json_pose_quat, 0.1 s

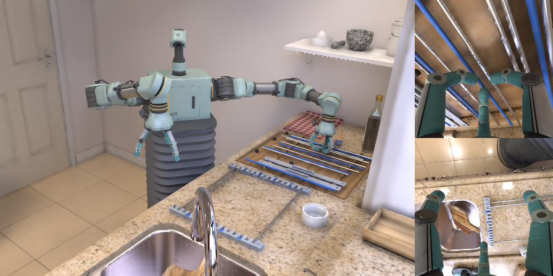R 548 -175 491, 0 0 -100, -5 100 0, 142, tips 0 -82 147, 71 41 147, -71 41 147. L 325 625 289, 8 -12 -99, -60 79 -14, 23, tips 0 20 133, 17 -10 133, -17 -10 132. Base. Camera 1805 -366 1128, -87 25 -42, 27 96 2
{"right": {"position": [0.548, -0.175, 0.491], "rotation": [0.000, -0.025, 1.000, 0.002], "gripper": 0.142, "thumb": [0.000, -0.082, 0.147], "index": [0.071, 0.041, 0.147], "middle": [-0.071, 0.041, 0.147]}, "left": {"position": [0.325, 0.625, 0.289], "rotation": [0.021, -0.319, 0.945, -0.068], "gripper": 0.023, "thumb": [0.000, 0.020, 0.133], "index": [0.017, -0.010, 0.133], "middle": [-0.017, -0.010, 0.132]}, "base": [0.000, 0.000, 0.000]}

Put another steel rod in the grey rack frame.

{"right": {"position": [0.548, -0.176, 0.491]}, "left": {"position": [0.325, 0.627, 0.281], "rotation": [0.023, -0.322, 0.944, -0.066], "index": [0.016, -0.010, 0.132]}}
